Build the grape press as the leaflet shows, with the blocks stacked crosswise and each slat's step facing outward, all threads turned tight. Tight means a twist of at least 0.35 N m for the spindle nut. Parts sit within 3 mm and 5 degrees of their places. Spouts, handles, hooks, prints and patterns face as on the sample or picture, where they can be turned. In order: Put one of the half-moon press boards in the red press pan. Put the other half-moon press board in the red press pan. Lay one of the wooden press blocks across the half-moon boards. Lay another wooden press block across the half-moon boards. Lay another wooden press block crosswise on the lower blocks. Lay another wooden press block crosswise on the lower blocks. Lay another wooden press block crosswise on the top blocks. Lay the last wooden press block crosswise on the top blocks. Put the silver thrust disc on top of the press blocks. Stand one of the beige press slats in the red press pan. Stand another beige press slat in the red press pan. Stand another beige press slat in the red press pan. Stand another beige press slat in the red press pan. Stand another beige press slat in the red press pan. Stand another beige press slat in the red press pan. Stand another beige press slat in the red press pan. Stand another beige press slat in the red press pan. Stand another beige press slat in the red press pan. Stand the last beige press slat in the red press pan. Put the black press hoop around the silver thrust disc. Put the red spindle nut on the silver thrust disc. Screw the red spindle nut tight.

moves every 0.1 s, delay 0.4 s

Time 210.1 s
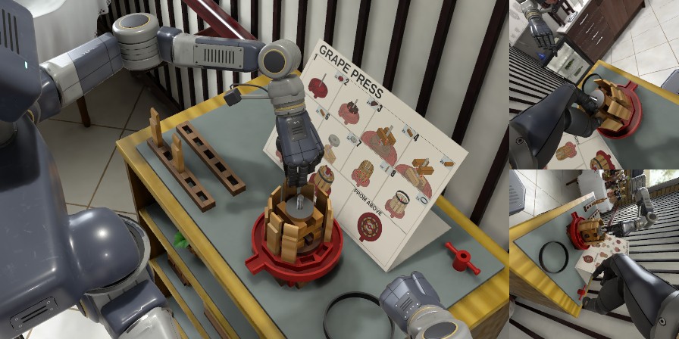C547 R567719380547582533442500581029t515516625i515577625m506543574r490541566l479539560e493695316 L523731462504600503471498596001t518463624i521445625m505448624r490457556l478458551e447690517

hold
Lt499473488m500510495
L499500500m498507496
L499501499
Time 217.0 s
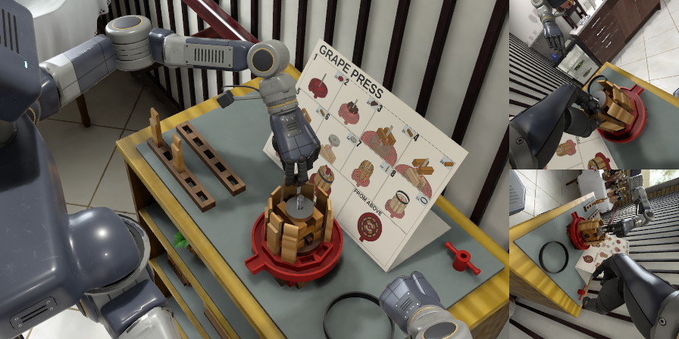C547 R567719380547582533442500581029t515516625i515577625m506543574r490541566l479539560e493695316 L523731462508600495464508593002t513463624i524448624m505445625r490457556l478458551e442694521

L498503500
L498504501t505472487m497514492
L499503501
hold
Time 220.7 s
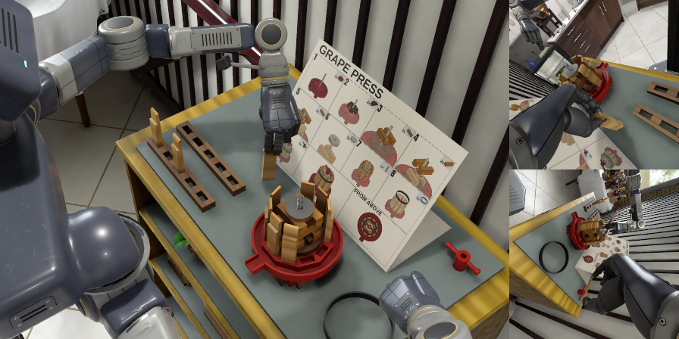C547 R567719380547582533442500581029t515516625i515577625m506543574r490541566l479539560e493695316 L514743494501600498486502599002t516463624i524447625m507446625r490457556l478458551e438697524

L499501500500500499500t505472487m498514493
hold
hold
Lt505475489i496512495m498512494
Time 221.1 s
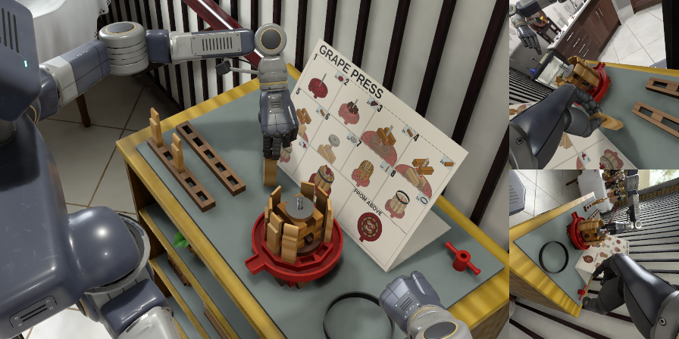C547 R567719380547582533442500581029t515516625i515577625m506543574r490541566l479539560e493695316 L514747494504600496491505599002t516463624i524447625m507446625r490457556l478458551e437700524

Lt504481492i497509496m498509495
Lt503485495i498507498m499507497
Lt503488496i499505498m499506497
Lt502490497i499505498m500505498
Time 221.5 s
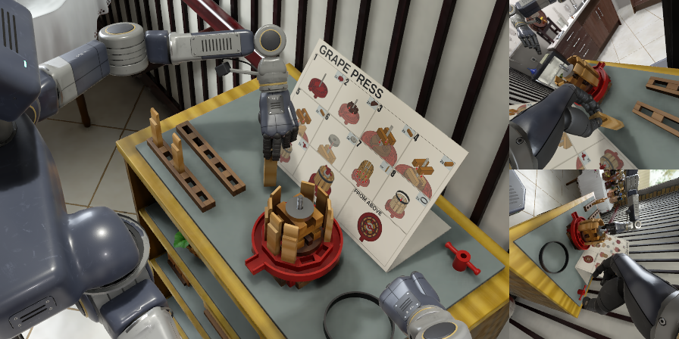C547 R567719380547582533442500581029t515516625i515577625m506543574r490541566l479539560e493695316 L514747494505600496491505600002t516463624i524447625m507446625r490457556l478458551e437700524

L498500501t501492497i499504498m499504498
Lt501493498i499504499m500503499
Li499503499m500502499r500500501l500500501
Lt500495499i500502499
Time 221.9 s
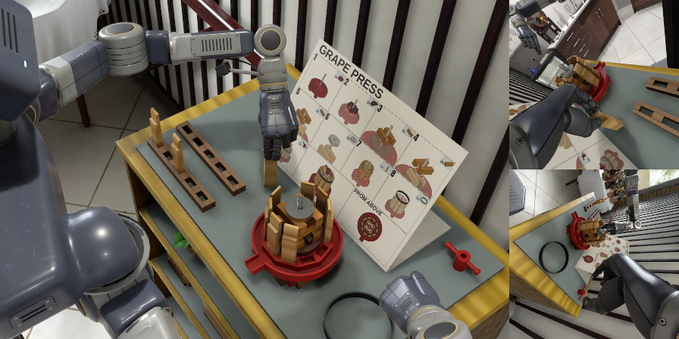C547 R567719380547582533442500581029t515516625i515577625m506543574r490541566l479539560e493695316 L514747494505600496491505599003t517464624i523445625m506447625r490457556l478458551e437700524

Lt500498500i500501500m500501500r500501500
Lt500501500i500499500m500499500r500500499l500500499
Lt500502500i500498500m500498500
Lt500503500i500497500m500497500
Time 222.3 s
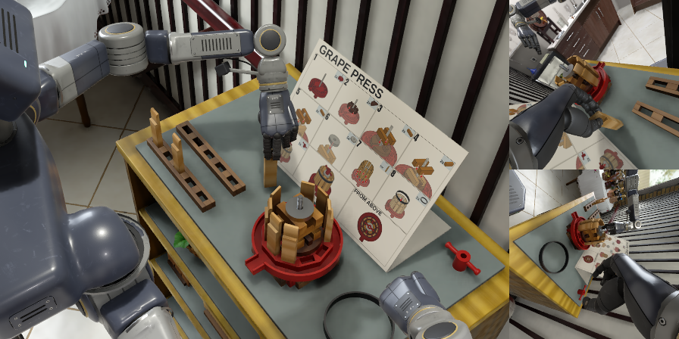C547 R567719380547582533442500581029t515516625i515577625m506543574r490541566l479539560e493695316 L514747494505600496491505599004t517465624i524445625m507446625r490457557l478458552e437700524

Lt500504500i500496500m500496500
Lt500511500i500487500m500486500r500500503l500500503
Lt499508500r500501504l501501503
Lr500502507l501502506
Lr500501504l501501503
Lr500499503
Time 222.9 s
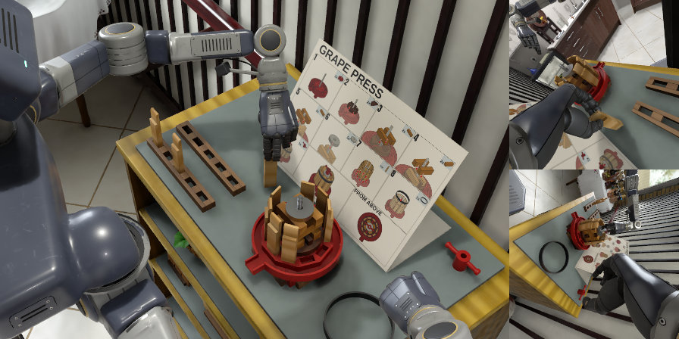C547 R567719380547582533442500581029t515516625i515577625m506543574r490541566l479539560e493695316 L514747494505600496491505599013t516469625i524441625m507442625r490457556l478458551e437700524

Lr500500502l500500502
hold
hold
L498495500t499501500i500499500m500498500r500501501l500500501
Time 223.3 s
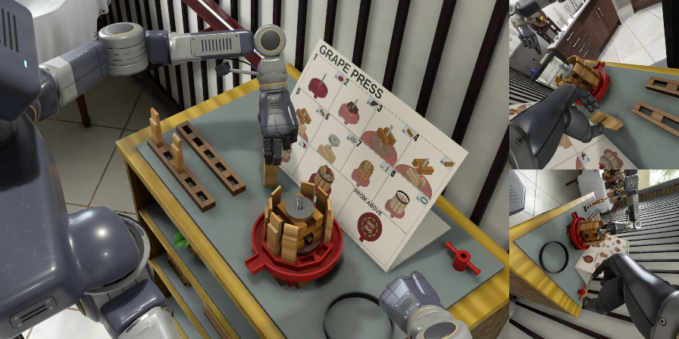C547 R567719380547582533442500581029t515516625i515577625m506543574r490541566l479539560e493695316 L514747494505600496491505599031t516476625i524430625m507430625r490458563l478460556e437700524

L498491500r500501501
L498485501r500501501l501500501
L498481501t500501500r500500501
L498480501500500501500
L498482500501501501500l500501501e505486499
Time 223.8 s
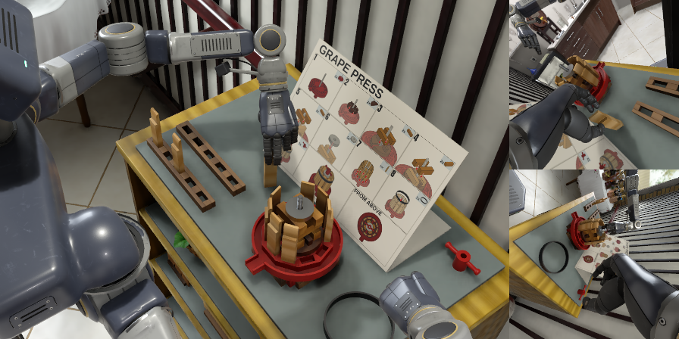C547 R567719380547582533442500581029t515516625i515577625m506543574r490541566l479539560e493695316 L514746494505600496491505599032t515477625i524430625m507430625r490459564l478460558e437700524

L499487499503501502500
L500494499504501504500
L500504499
L500510500
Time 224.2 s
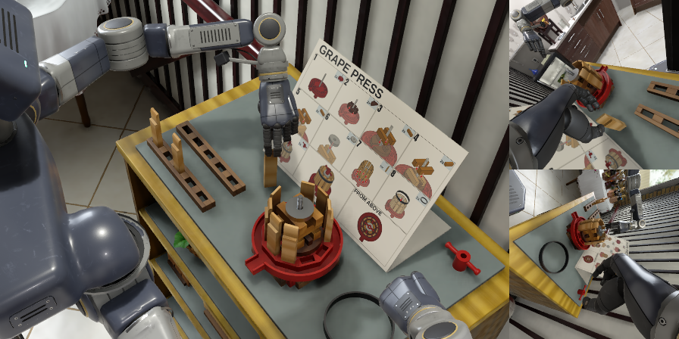C547 R567719380547582533442500581029t515516625i515577625m506543574r490541566l479539560e493695316 L514738495504600496491505600034t515478625i524429625m507428625r490460566l479460559e438695525

L499508500500500500500
L498503500
hold
hold
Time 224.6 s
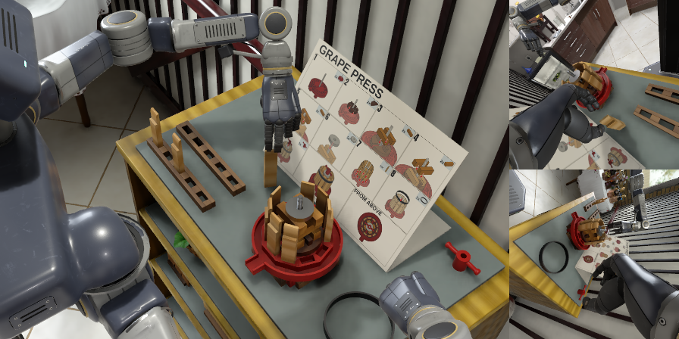C547 R567719380547582533442500581029t515516625i515577625m506543574r490541566l479539560e493695316 L514736494500600500493500600034t515478625i524429625m507428625r490460566l479461560e440693523

L498508500500495500500t500495500i500504500m499504500
L498517500500490500500t500494500i500505500m499505500
L498518501500491500500i500505500m500505500
L498513501t500495500i500505500m500505500
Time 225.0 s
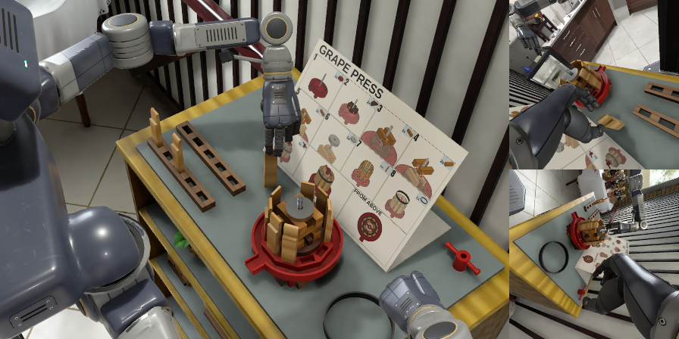C547 R567719380547582533442500581029t515516625i515577625m506543574r490541566l479539560e493695316 L514739494500600500493500600034t515478625i524429625m507428625r490460566l479461560e440694523

L498507501t500495500i500505500m500505500
Li500505500m500505500
Lt500495500i500505500m500505500
Lt500495500i500505500m500505500
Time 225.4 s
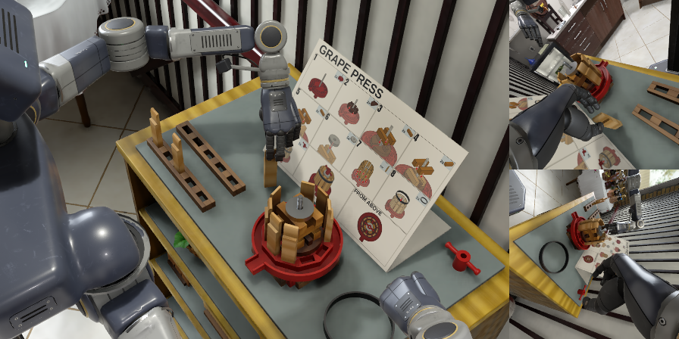C547 R567719380547582533442500581029t515516625i515577625m506543574r490541566l479539560e493695316 L514745494500600500482500598023t515472625i524434625m506434625r490460566l479461560e437698525

L498499500500499500500t500495500i500506500m500505500
Lt500495500i500506500m500505500
Lt500499500i500506500m500505500
Lt500493497i499503498m500503498
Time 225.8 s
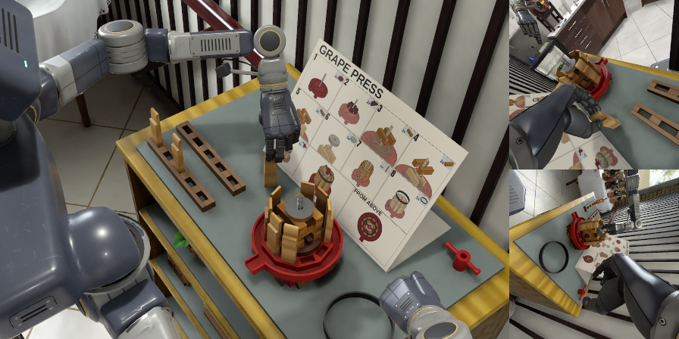C547 R567719380547582533442500581029t515516625i515577625m506543574r490541566l479539560e493695316 L514746494500600500482500598011t515466625i524441626m506440625r490460566l479461560e437699525

Lt502481493i498507496m499507496r500500498l500500498
L499499500t504470486i497511494m499511493r500500497l501500497
L499491500t504470486i497514494m499513493
L499483499r500500497l501499497
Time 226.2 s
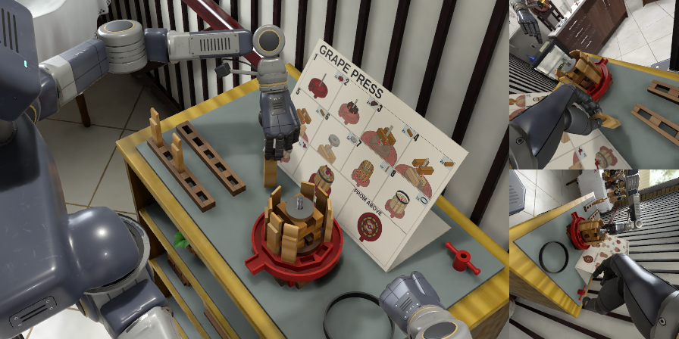C547 R567719380547582533442500581029t515516625i515577625m506543574r490541566l479539560e493695316 L514746494500600500481500598005t515465625i524445626m506444626r490460566l479461560e437699525

L499478495i496515494r500500497e504487500
L501476489r500500497l500500498e504484499
L505477477500498500500r500500497l500500498
L508481465500496500500
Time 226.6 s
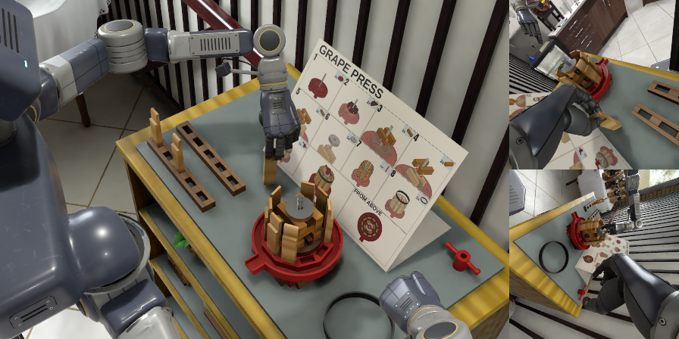C547 R567719380547582533442500581029t515516625i515577625m506543574r490541566l479539560e493695316 L514744494500600500481500598002t515462624i524445625m506445625r490460563l479461557e437697525

L510484459500496500500t504473487r500499497l500499498
L510487459500496499500
L509491463500496499500e513495489
L507495469500497500500i498516493r499499499l500499499e512495489
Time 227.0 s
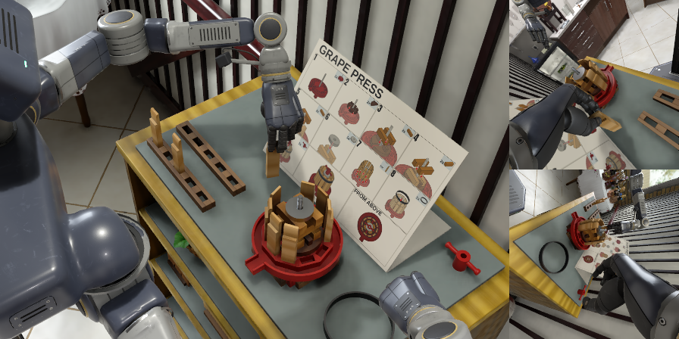C547 R567719380547582533442500581029t515516625i515577625m506543574r490541566l479539560e493695316 L516734487500600500479500598002t515461624i523445626m506445625r490460559l479460554e440692524

L505499476e510497490
L503501483e506499493
L501501492t503472487i495514493r500499499l500499499
L499500498499499499500
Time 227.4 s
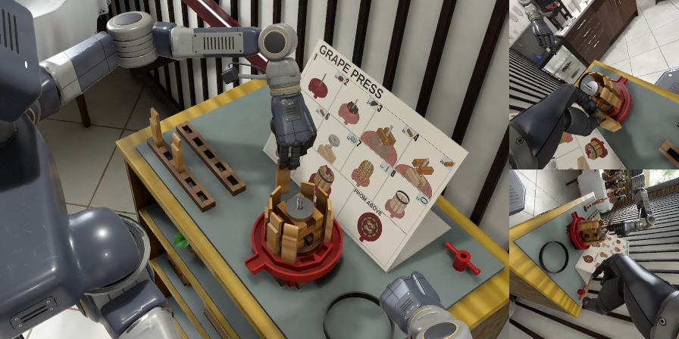C547 R567719380547582533442500581029t515516625i515577625m506543574r490541566l479539560e493695316 L521730470500600500473500596002t515461624i523445626m506445625r491459557l479460552e446690519

hold
L498499501500500500500
hold
hold
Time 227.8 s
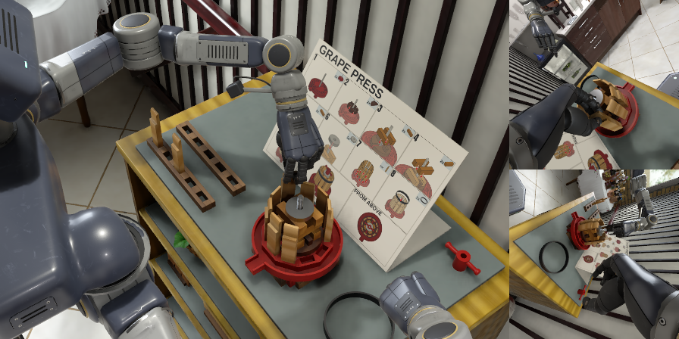C547 R567719380547582533442500581029t515516625i515577625m506543574r490541566l479539560e493695316 L522730464500600500473500596002t515462624i525446625m506444625r490458556l478458551e447690517

L498501499496500498500
L498503498493499497500
R498499501 L498502500495499498500
L498500500
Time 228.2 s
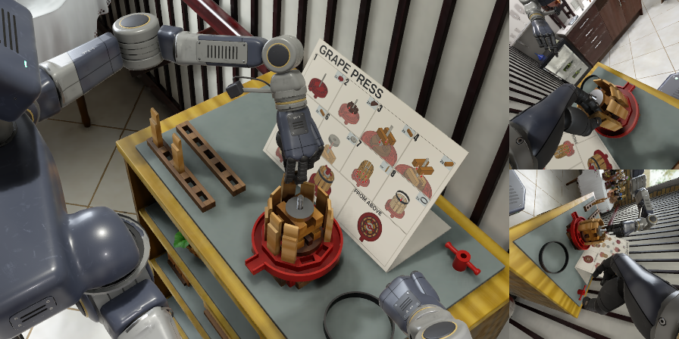C547 R567719380547582533442500581029t515516625i515577625m506543574r490541566l479539560e493695316 L522730464500600500472500596002t515462624i524445625m506445625r490457556l478458551e447690517

hold
hold
hold
L498501500
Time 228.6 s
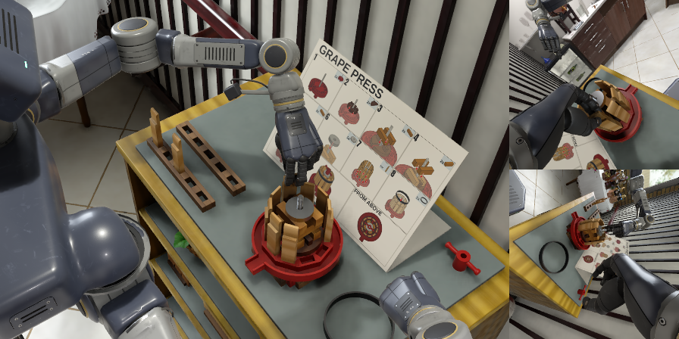C547 R567719380547582533442500581029t515516625i515577625m506543574r490541566l479539560e493695316 L522731463502600493471507596002t515462624i524445625m506445625r490457556l478458551e445693519

L498502501
L498503501
L499503500
L499504500
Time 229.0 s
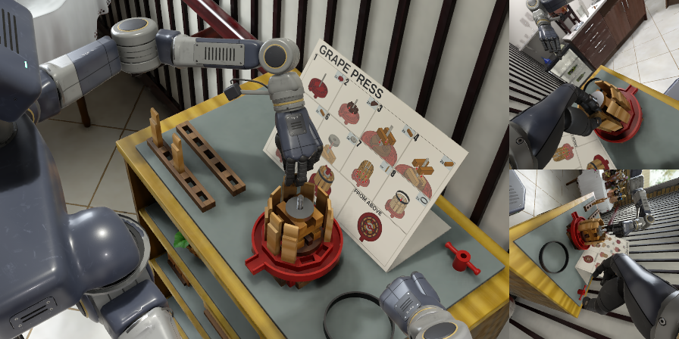C547 R567719380547582533442500581029t515516625i515577625m506543574r490541566l479539560e493695316 L522731463502600494472507596002t515462624i524445625m506445625r490457556l478458551e445693518

L498504500
hold
hold
hold
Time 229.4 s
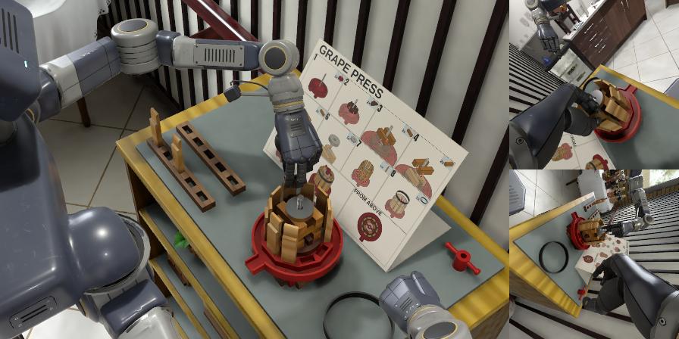C547 R567719380547582533442500581029t515516625i515577625m506543574r490541566l479539560e493695316 L522733463502600494472507596002t515462624i524445625m506445625r490457556l478458551e445694518

L499502500
L499506500
L498508500t504473488i497515494m499514492r500499500
L498508501
hold
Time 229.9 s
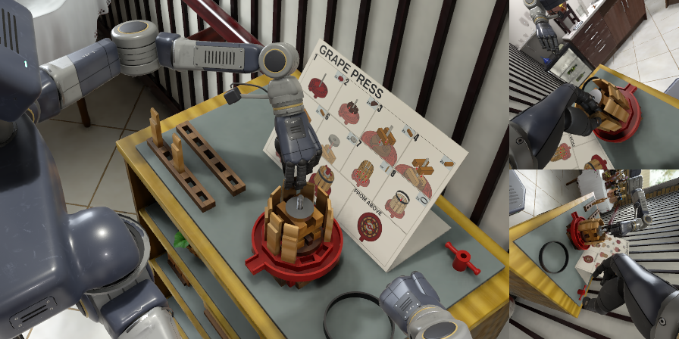C547 R567719380547582533442500581029t515516625i515577625m506543574r490541566l479539560e493695316 L522734463502600494472507596002t515462624i524445625m506445625r490457556l478458551e445695518

hold
L498500500t503479491i497511495m502511494
L499499500t501492498i499504499m501504499
L499498500t500501500i500499500m499499500
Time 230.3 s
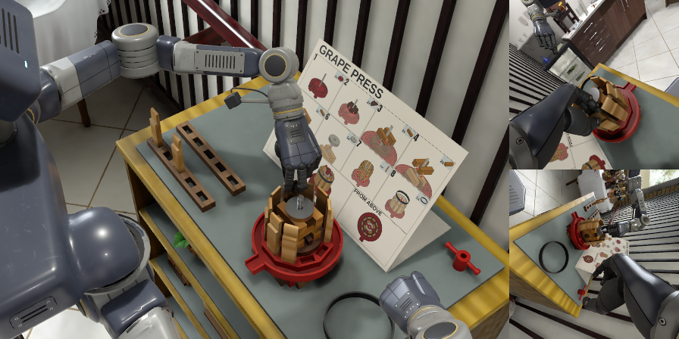C547 R567719380547582533442500581029t515516625i515577625m506543574r490541566l479539560e493695316 L522737463503600493472507596002t515462624i525446625m503445625r490457556l478458551e445697518

L498496500t500502500i500498500m498498500
L498489500t500502500i500497500m499497500
L497482502t500503500i500496500m499496500e501489501
L490481509500503500500t500511500i500487500m501488500r500502503l501502502e496490505
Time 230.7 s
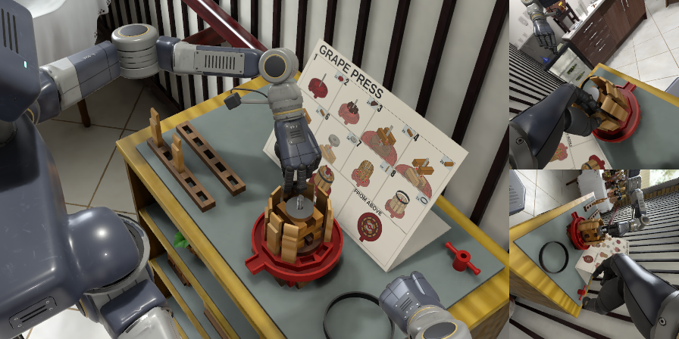C547 R567719380547582533442500581029t515516625i515577625m506543574r490541566l479539560e493695316 L522737463502600494472507596003t515463624i525445626m505444625r490457556l478458551e445696518

L480484518500506500500t500512500i499487500m502488500r500501503l500501503e491492510
L470489526500511500500m503491500r500502506l501502505
L462494532501516500500r500501504l500501503
L459498533501518500500t501501500l501502503e479502515
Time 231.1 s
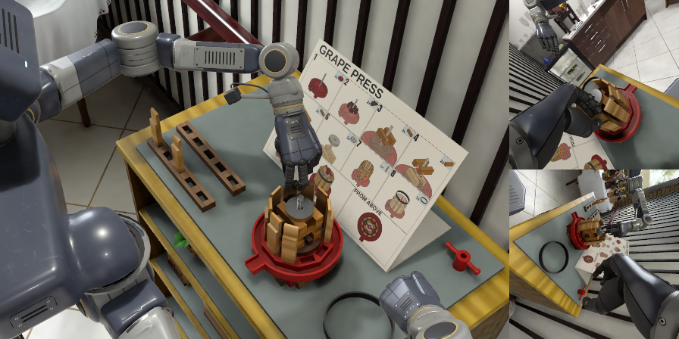C547 R567719380547582533442500581029t515516625i515577625m506543574r490541566l479539560e493695316 L522732464502600494472507596011t514467624i525441626m503440625r490457556l478458551e444693519

L460499531501518501500r500500502l501501503e481499513
L461499530501518501500r500500502e483499511
L462499529501519501500r500500502l500500502e484501509
L463499529501519500500r500500502e483499509
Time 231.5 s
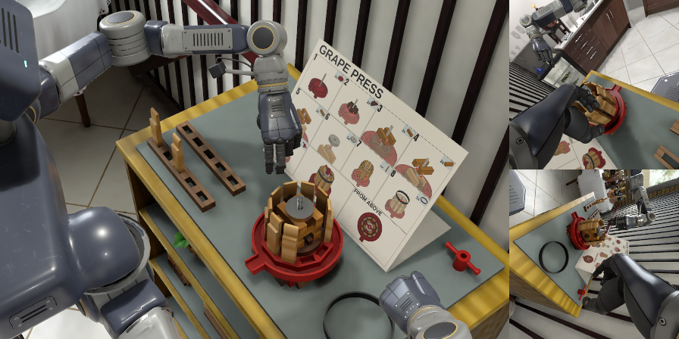C547 R567719380547582533442500581029t515516625i515577625m506543574r490541566l479539560e493695316 L509728476502600494490506599033t514477624i524429626m506429625r490459562l478460556e436693527

L463500529501518500500e483497509
L463500529501518501500r500501502e480486510
L463499528501519501500e479474510
L463499529501519500500e479468508
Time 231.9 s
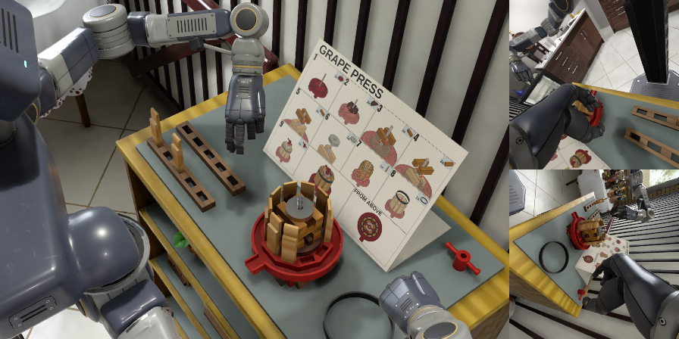C547 R567719380547582533442500581029t515516625i515577625m506543574r490541566l479539560e493695316 L493728489500600495518505598033t515477624i524429626m506429625r490459564l479461559e427693532

L463499529501518500500e478467506
L463500529501518500500e478465503
L462501529501518500500e479463500
L461503530501518500500e476473500
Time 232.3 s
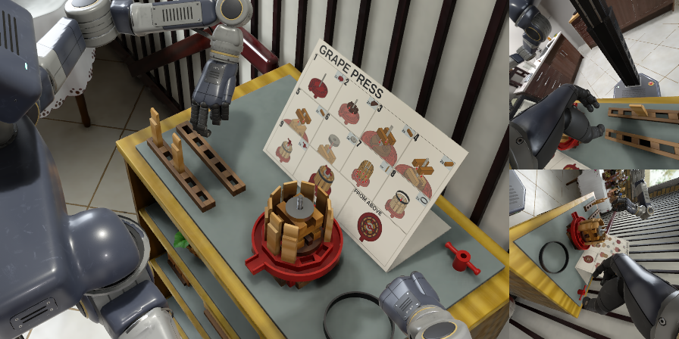C547 R567719380547582533442500581029t515516625i515577625m506543574r490541566l479539560e493695316 L477727501499600497544503590033t515477624i524429626m506429625r490460566l479461559e417684536

L461507530501517499500e475493503
L467514526501515499500e479502503
L475519520500513500500e487504502
L485521511500509500500e495506502
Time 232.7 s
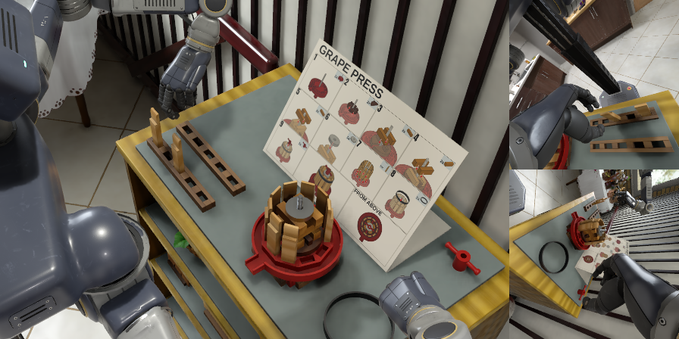C547 R567719380547582533442500581029t515516625i515577625m506543574r490541566l479539560e493695316 L462728515499600499566501575033t515477624i524429626m506429625r490460566l479461559e407669537

L494519504501505500500e500504501
L498511500e505498499
L499503499e503498499
hold
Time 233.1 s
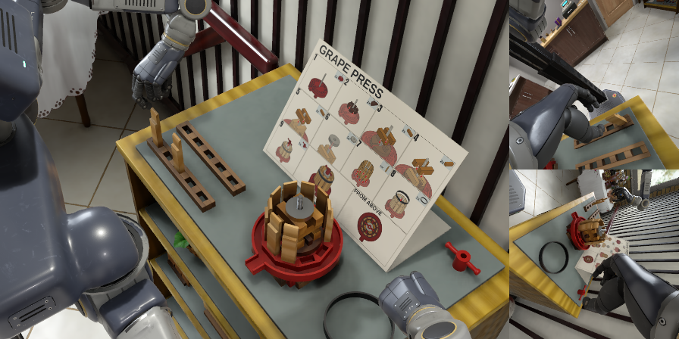C547 R567719380547582533442500581029t515516625i515577625m506543574r490541566l479539560e494695316 L449734525500600499581500559033t515477624i524429626m506429625r490460566l479461559e399671538

hold
L499509500t500496500i500505500m500504500
L499518500500501500500t500495500i500506500m500505500
L499518500t500495500i500506500m500505500
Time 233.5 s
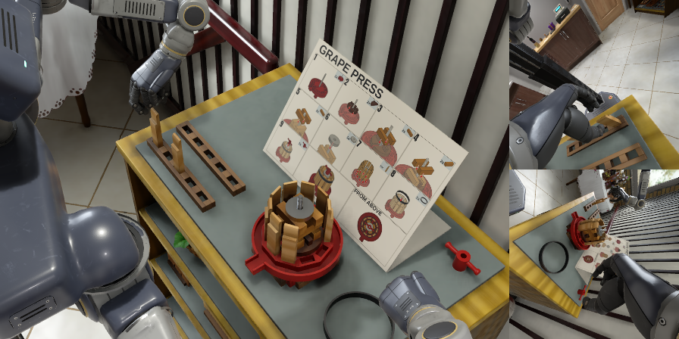C547 R567719380547582533442500581029t515516625i515577625m506543574r490541566l479539560e493695316 L448739525500600500582500557033t515477624i524429626m506429625r490460566l479461559e400671538

L499514500500501500500t500496500i500506500m500505500
L499507500t500496500i500506500m500505500
L499502500t500496500i500506500m500505500
Lt500496500i500506500m500505500
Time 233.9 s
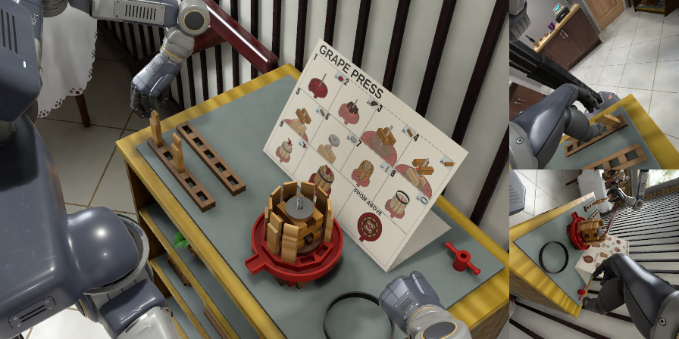C547 R567719380547582533442500581029t515516625i515577625m506543574r490541566l479539560e494695316 L448744525500600500583500556025t515474624i524434626m506433625r490460566l479461559e401674539

Lt500496500i500506500m501505500
Lt500495500i500506500m501505500
Lt499495500i500506500m500505500
Lt499500500i500502499m500506500
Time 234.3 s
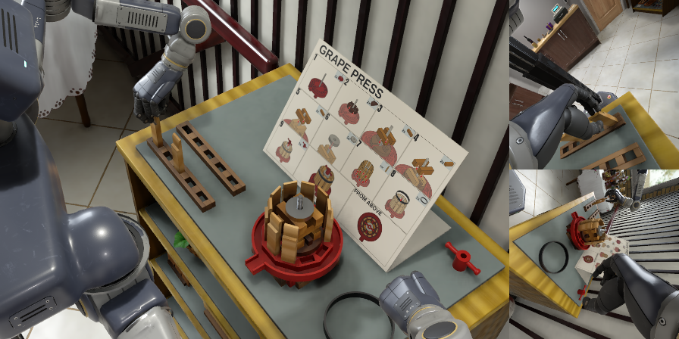C547 R567719380547582533442500581029t515516625i515577625m506543574r490541566l479539560e493695316 L449746525500600500583500555014t515469624i524441626m506439625r490460566l479461559e401676539

Lt500497499i499504498m500501499
Lt501485495i498508497m499504497r500499498l500499499
L499499500t503474490i497512496m499508495r500500497l501499498e503495499
L499491500t504469486i495516493m499513493r500500497l501500497
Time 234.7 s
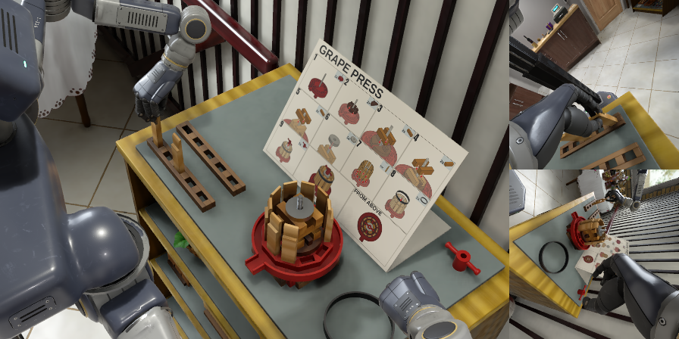C547 R567719380547582533442500581029t515516625i515577625m506543574r490541566l479539560e494695316 L449746525500600500583500555005t515465625i525446627m507444626r490460566l479461559e401676539

L500482499r500500497l501500497
L505476496500498500500i496518492r500500497e505486497
L514475491500496500500r500500497l500500498
L526476484500491500500r500500497l500500498e521490495
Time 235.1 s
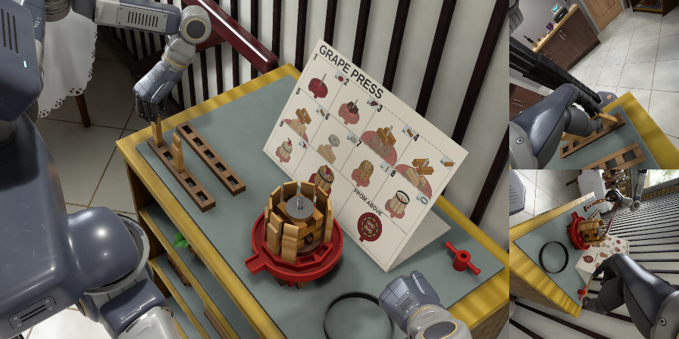C547 R567719380547582533442500581029t515516625i515577625m506543574r490541566l479539560e494695316 L449746525500600500583500556002t515464624i525447626m506446625r490460564l479460558e401674539

L537479478500487500500i495515493m497514492r500500497l500499498e530489492
L542481476500485500500e533490490
L542482475500485499500i493513494r499499498l500499498e532495490
L542483475500484499500e530500490
